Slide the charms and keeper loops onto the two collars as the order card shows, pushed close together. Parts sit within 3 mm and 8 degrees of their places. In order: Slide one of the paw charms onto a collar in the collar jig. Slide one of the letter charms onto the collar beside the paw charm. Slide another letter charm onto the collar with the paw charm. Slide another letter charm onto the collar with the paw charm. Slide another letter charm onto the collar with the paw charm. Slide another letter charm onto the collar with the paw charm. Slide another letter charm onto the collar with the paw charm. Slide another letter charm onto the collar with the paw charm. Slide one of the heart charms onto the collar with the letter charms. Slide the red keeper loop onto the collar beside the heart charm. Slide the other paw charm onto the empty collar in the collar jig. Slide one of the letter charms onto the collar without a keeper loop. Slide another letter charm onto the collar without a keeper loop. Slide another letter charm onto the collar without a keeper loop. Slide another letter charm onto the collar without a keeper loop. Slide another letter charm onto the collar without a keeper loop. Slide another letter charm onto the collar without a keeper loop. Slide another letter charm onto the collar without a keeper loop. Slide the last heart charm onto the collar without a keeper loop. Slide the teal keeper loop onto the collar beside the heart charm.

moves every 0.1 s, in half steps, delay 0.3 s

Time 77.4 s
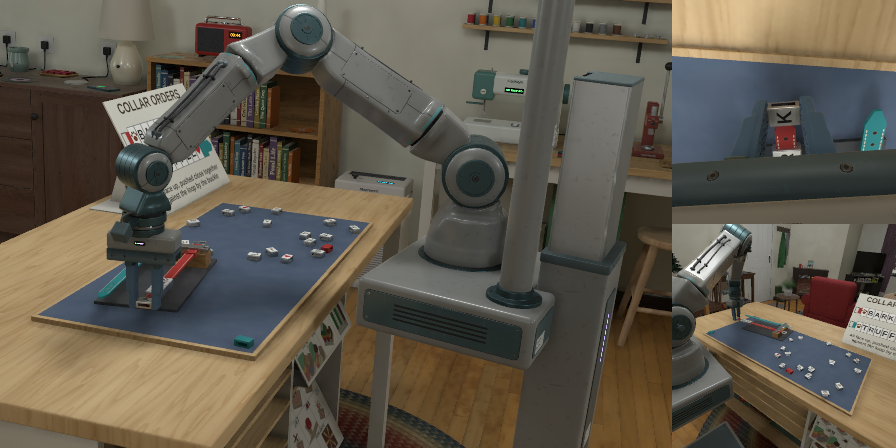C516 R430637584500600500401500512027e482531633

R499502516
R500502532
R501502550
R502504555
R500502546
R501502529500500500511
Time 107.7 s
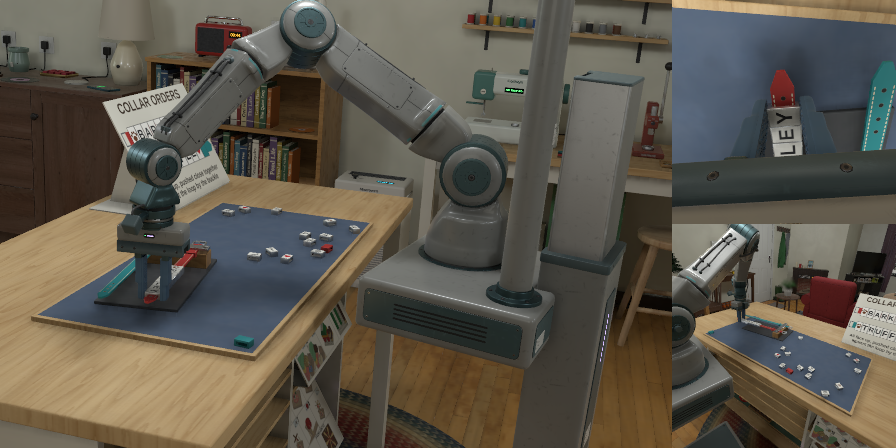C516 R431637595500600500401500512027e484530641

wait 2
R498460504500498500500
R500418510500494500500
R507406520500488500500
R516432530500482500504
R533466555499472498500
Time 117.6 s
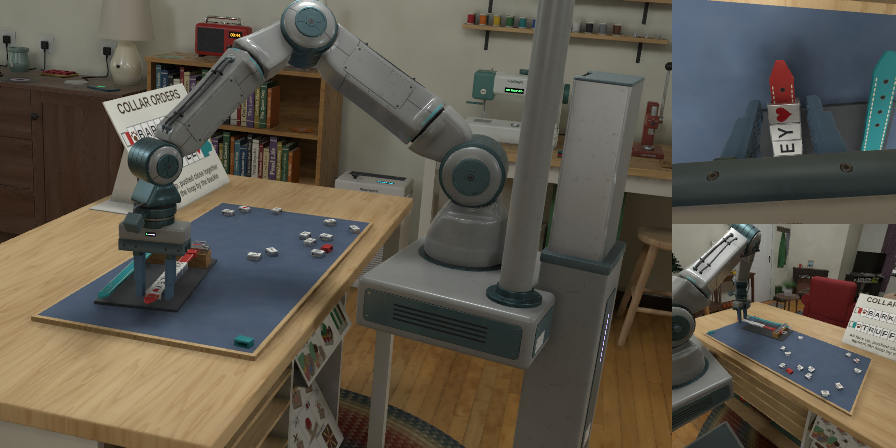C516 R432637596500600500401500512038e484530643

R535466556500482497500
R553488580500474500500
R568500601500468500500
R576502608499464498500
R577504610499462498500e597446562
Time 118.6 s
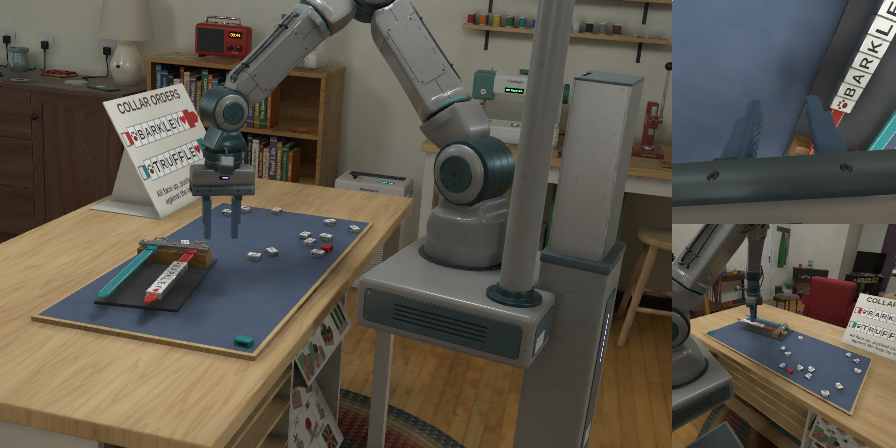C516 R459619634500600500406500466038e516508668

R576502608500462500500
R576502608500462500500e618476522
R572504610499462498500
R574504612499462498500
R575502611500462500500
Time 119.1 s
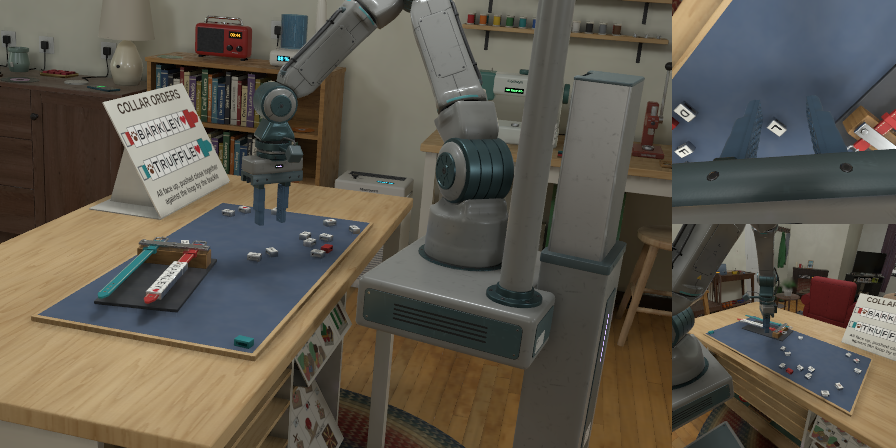C516 R477619659499600500420499440038e535504677

R574504607500464500500
R564508595500466500500
R551518579500472500500
R533550558502474499500
R520584539502478499500
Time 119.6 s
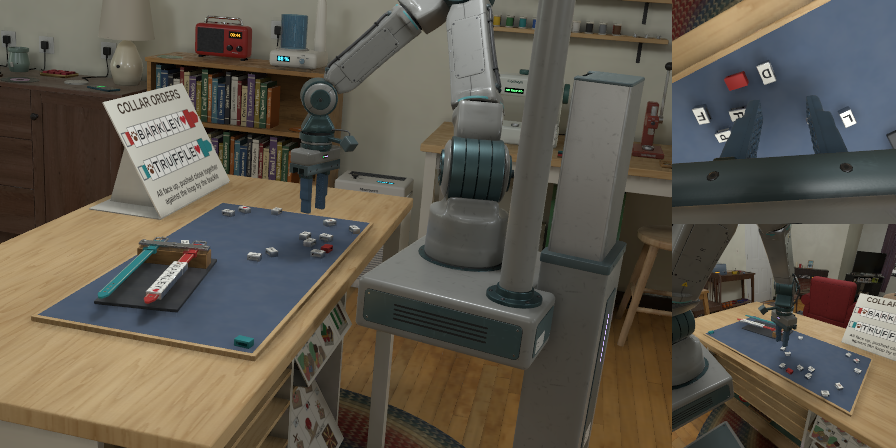C516 R497619686500600499443499418038e559506687

R508596521500484500500
R500582510500492500500
R497550502
hold
hold
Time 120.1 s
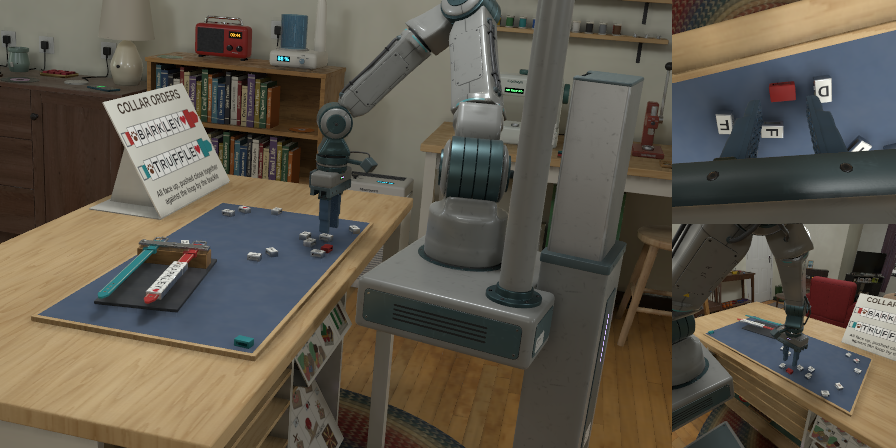C516 R504635697500600500460500408038e564516697

R500502503
hold
hold
hold
R498502504
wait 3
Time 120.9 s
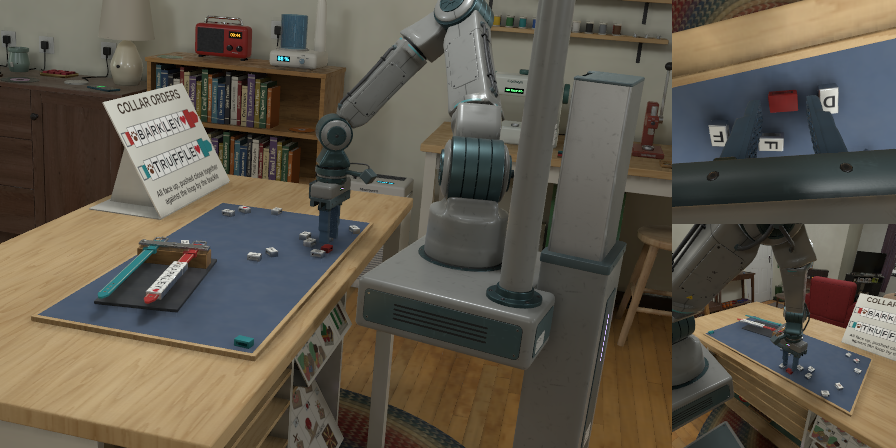C516 R504639697500600500460500408038e561519700

R497514502e520490491
R498524501
R498532501
R496530501
R496526501
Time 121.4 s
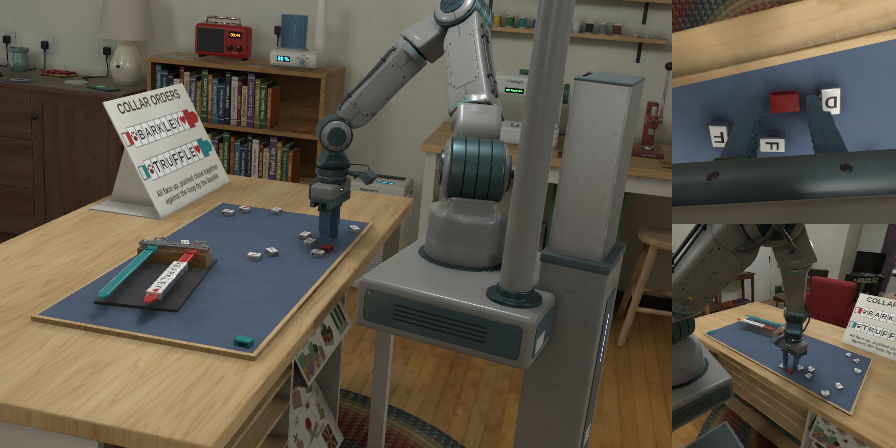C516 R504640698500600500460500408038e561520701

R497518502
hold
R498506504500500500482
hold
hold
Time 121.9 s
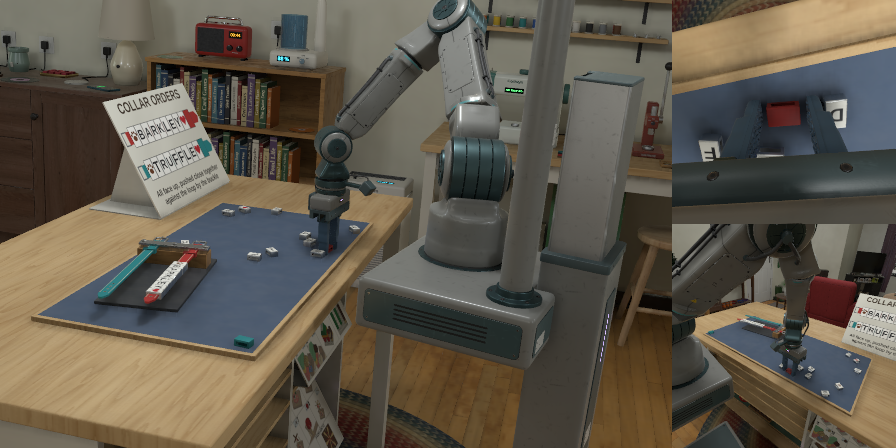C516 R504645698500600500460500408038e559523704

hold
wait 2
R500462503500502500490
R499424498500504500500
R491416484500508500500
R479442466500512500500
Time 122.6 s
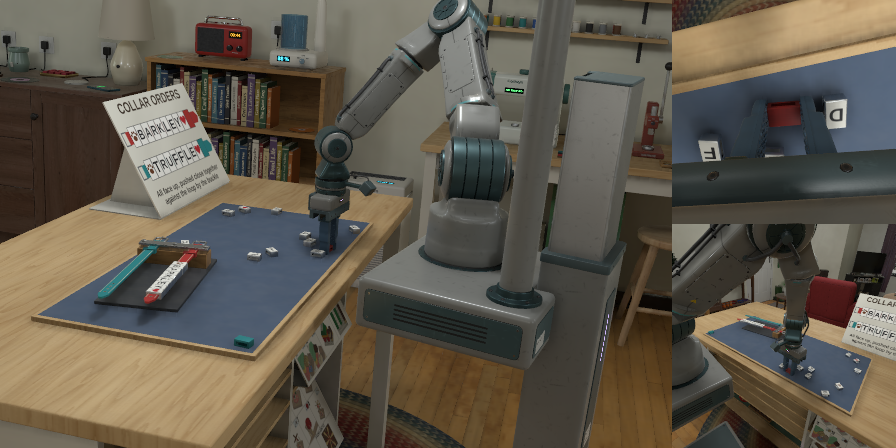C516 R504646697500600500460500408027e559524704

R455472439499520498500
R439490409500528500500
R428502390500534500500e430462449
R424502385500536500500e425466445
R423502383500538500500e422472440
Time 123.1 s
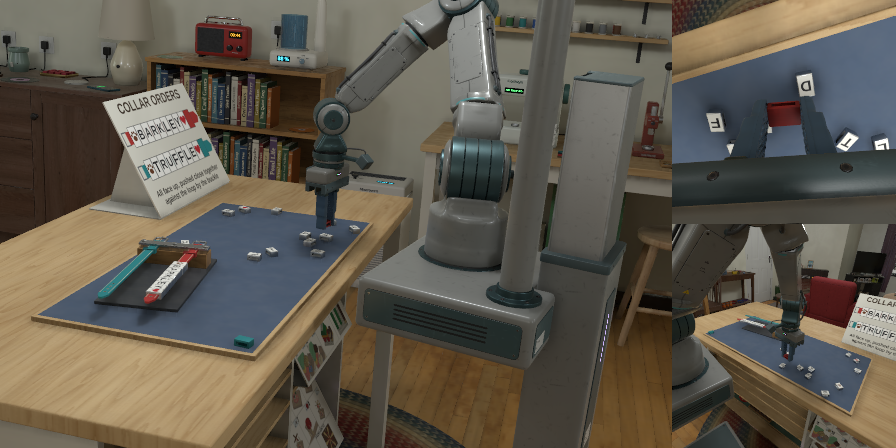C516 R499630688500600500450500413027e556511692

R423502383500538500500e423474432
R422502381498538501500
R421502384498538501500
R422502381501538502500
R422502381501538502500
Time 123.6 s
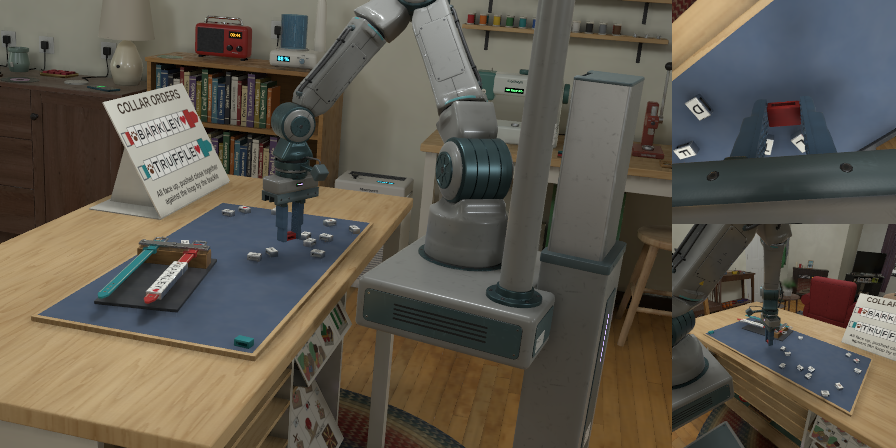C516 R482630662501600500427501431027e535509684

R422502381501538502500
R422502381498538501500
R422502381498538501500
R424502380500538500500
R424502380501536502500e449514416
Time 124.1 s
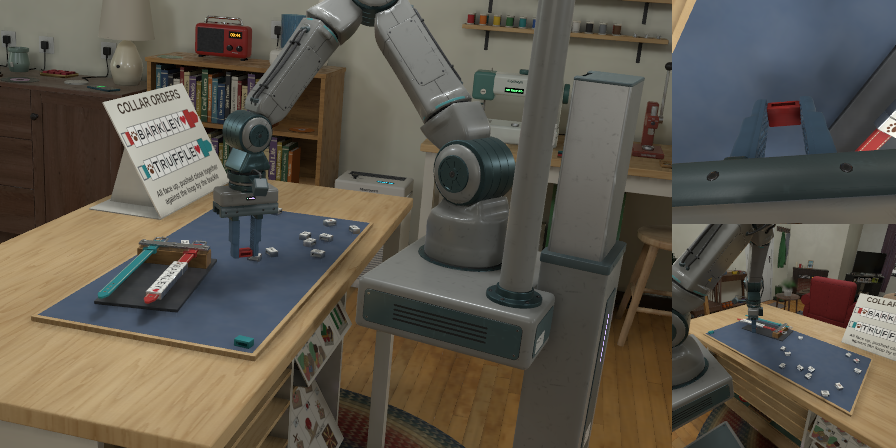C516 R463630632500600501409501459027e512512668

R422502381501536502500e452520414
R422504381500536503500
R423506383498536501500
R433518393498528501500
R445530414500518500500
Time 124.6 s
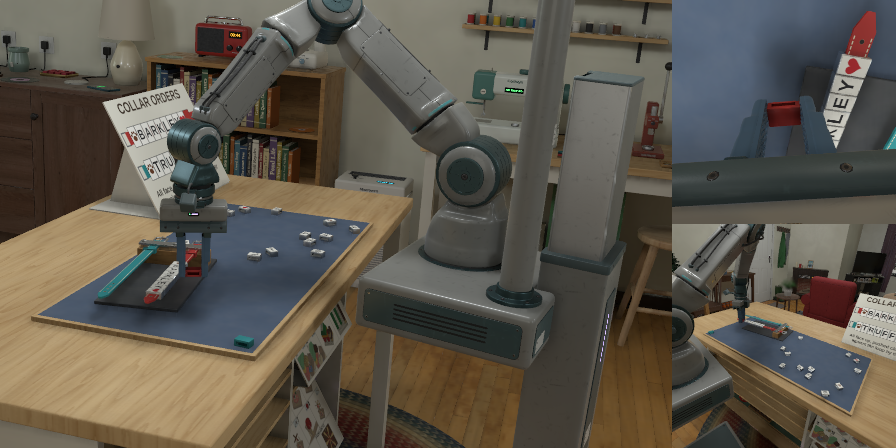C516 R444630602500600501400501490027e493520650

R466536455501508502500
R485534493
R497522519
R500510524
R502502523
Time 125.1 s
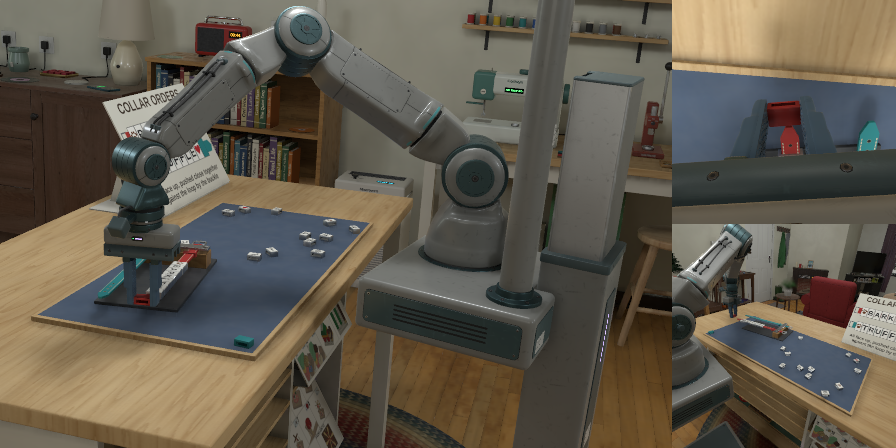C516 R430634578501600500401501511027e481533632

R502502520
R500502514
hold
hold
hold
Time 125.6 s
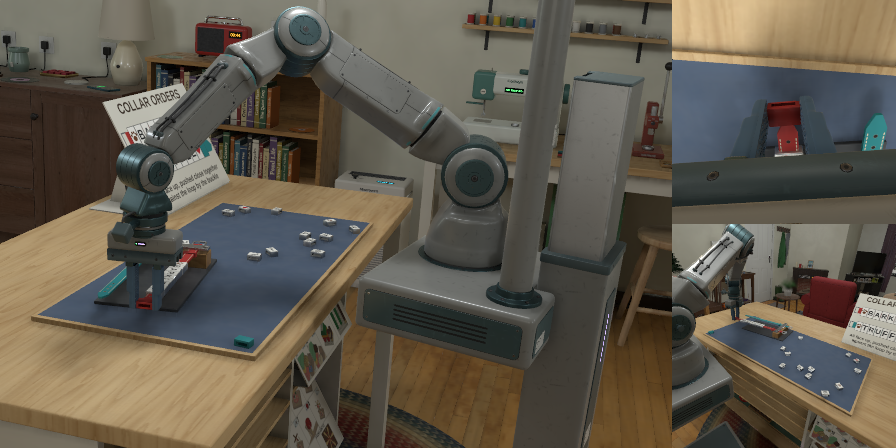C516 R430637584500600500401500512027e482532635

hold
hold
R496502498
hold
R496502498
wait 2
R498502514
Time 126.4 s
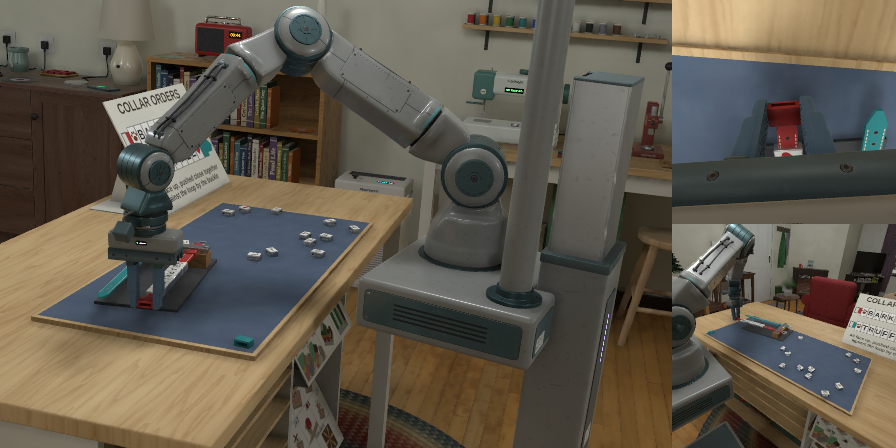C516 R430637584500600500401500511027e482533635

R498504528
R502502548
R504502558
R503502567
R503502567
R502502555
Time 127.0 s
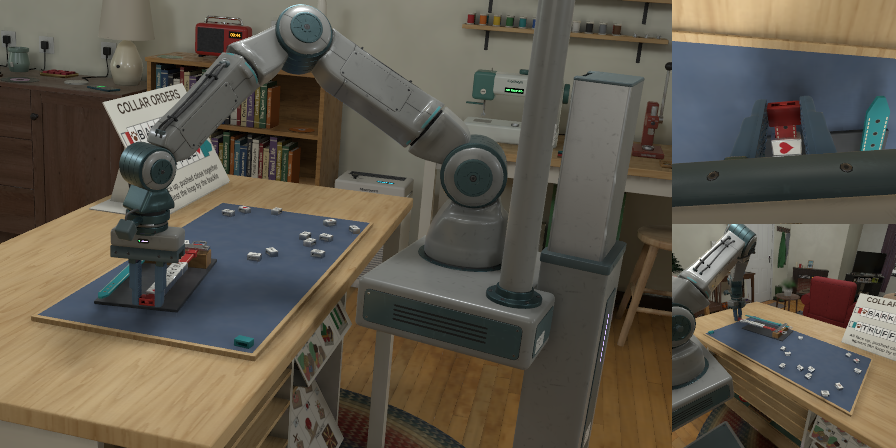C516 R431637590500600500401500511027e483531640

R502502538
R499502520
hold
R497502502
hold
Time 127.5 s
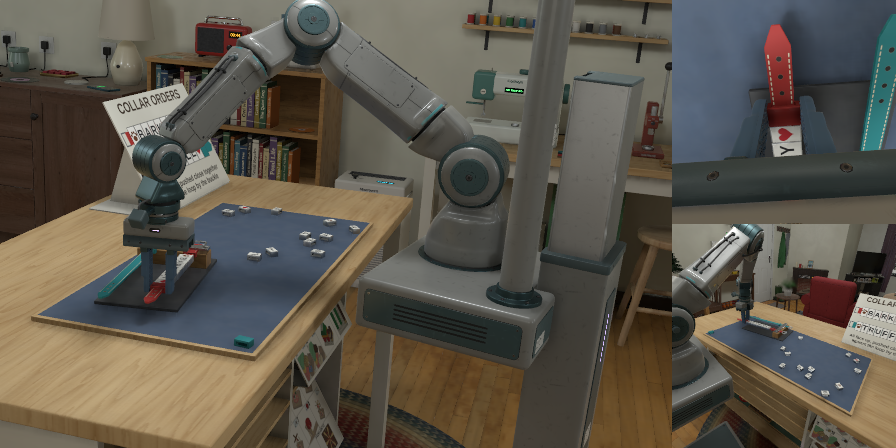C516 R432637602500600500401500511027e486529646

hold
R497502502
R497502507e515478504
R497502510e516478506
R498502511e518476502
R498502511e519474496
R498502511
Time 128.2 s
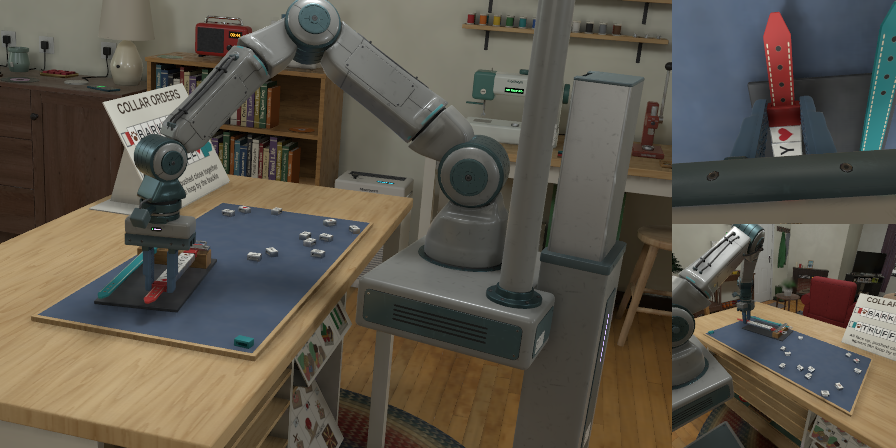C516 R432637604500600500401500511027e486529648

R498502511
R498504501
R498502501
hold
R497502502
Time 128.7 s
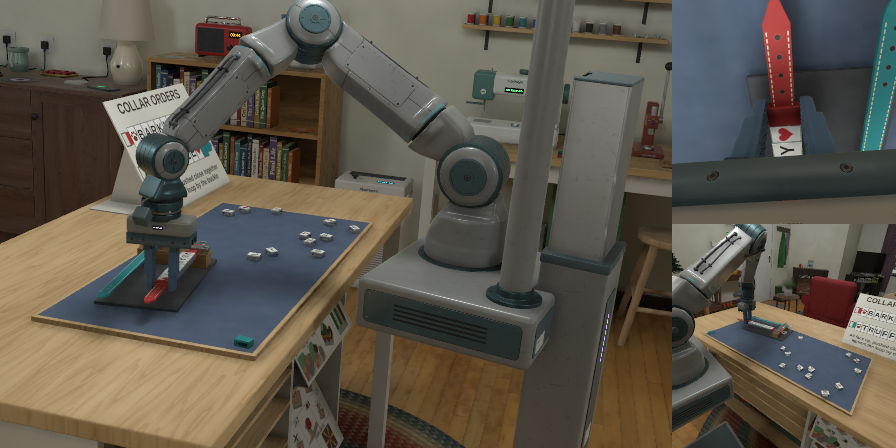C516 R432637605500600499401500511027e487529649

hold
hold
R497502502500500500511
hold
hold
hold
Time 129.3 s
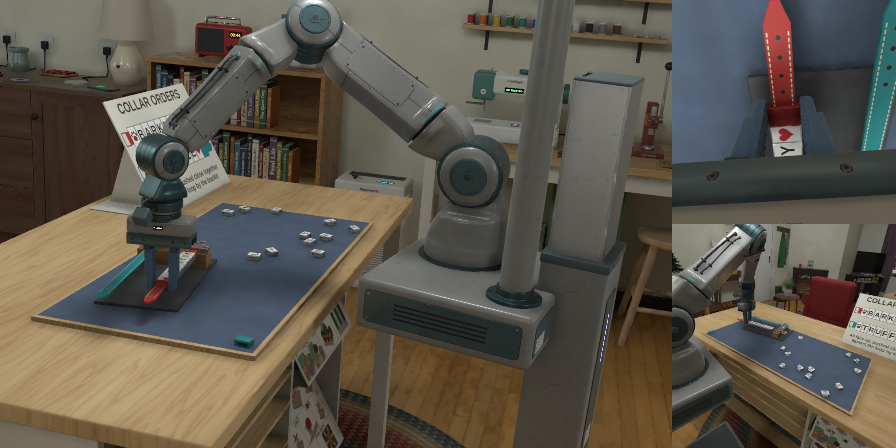C516 R433637605500600500401500511028e487529649

hold
R496502501499502498500
hold
R497504500500500500500
R497502500
hold
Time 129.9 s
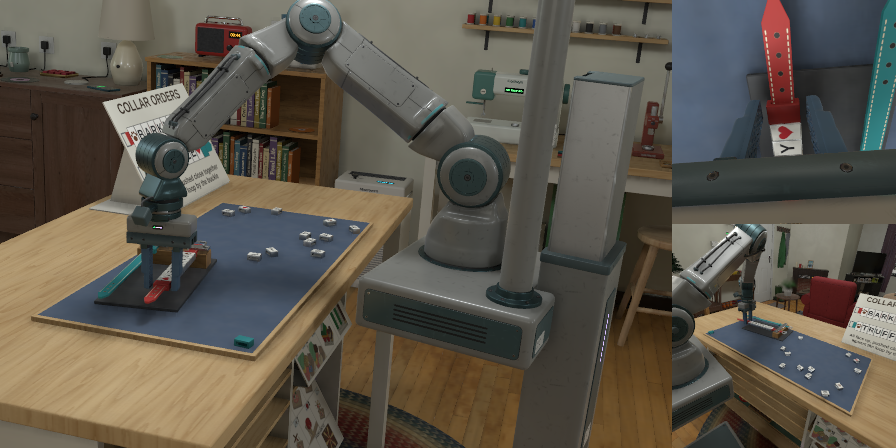C516 R432637606500600500401500512038e487529649

R495482503
R497440507500504500500
R500412514500508500500
R508418526500512500500
R520448549499520498504
